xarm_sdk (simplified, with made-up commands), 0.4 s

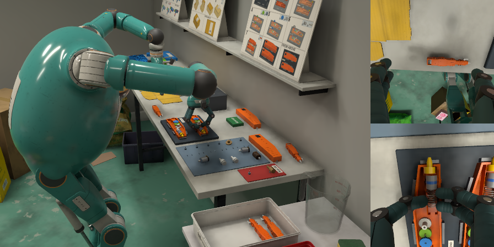R 459 -53 22, 1 -13 -99, -100 -1 -1, 10, tips 0 -15 129, 12 13 130, -12 13 131. L 368 273 106, -1 0 -100, 0 -100 0, 126, tips 0 75 145, 12 -74 147, -12 -74 147. Base. Camera -22 -1415 661, 27 88 -39, 95 -30 -2
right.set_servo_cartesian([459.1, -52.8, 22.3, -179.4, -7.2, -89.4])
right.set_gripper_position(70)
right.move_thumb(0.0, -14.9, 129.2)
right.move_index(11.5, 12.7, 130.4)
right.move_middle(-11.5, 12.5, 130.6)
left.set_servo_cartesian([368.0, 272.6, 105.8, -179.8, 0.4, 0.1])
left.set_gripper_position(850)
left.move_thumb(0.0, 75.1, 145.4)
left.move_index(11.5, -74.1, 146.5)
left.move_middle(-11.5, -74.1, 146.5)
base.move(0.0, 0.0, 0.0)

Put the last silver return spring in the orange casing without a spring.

right.set_servo_cartesian([458.9, -52.1, 20.4, -179.4, -2.0, -89.4])
right.set_gripper_position(0)
right.move_thumb(0.0, -11.8, 127.3)
right.move_index(11.5, 10.1, 129.6)
right.move_middle(-11.5, 10.1, 129.4)
